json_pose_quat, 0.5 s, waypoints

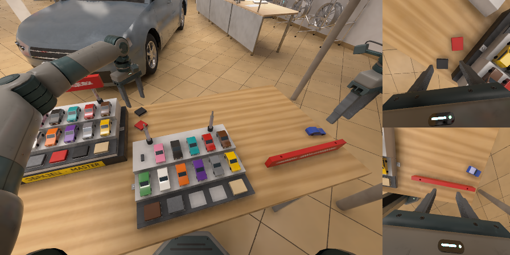R 505 -517 237, 0 0 -100, 30 -95 0, 64. L 754 287 118, -2 -1 -100, -86 51 1, 84. Base. Head 0 48. Camera 135 -2 598, 67 0 -75, 0 -100 0
{"right": {"position": [0.505, -0.517, 0.237], "rotation": [0.000, 0.989, 0.150, 0.000], "gripper": 0.064}, "left": {"position": [0.754, 0.287, 0.118], "rotation": [0.010, 0.492, -0.870, -0.002], "gripper": 0.084}, "base": [0.000, 0.000, 0.000], "head": [0.001, 0.837]}

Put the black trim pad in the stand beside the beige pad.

{"left": {"position": [0.782, 0.293, 0.074], "rotation": [0.000, 0.415, -0.910, -0.003]}, "head": [-0.002, 0.837]}
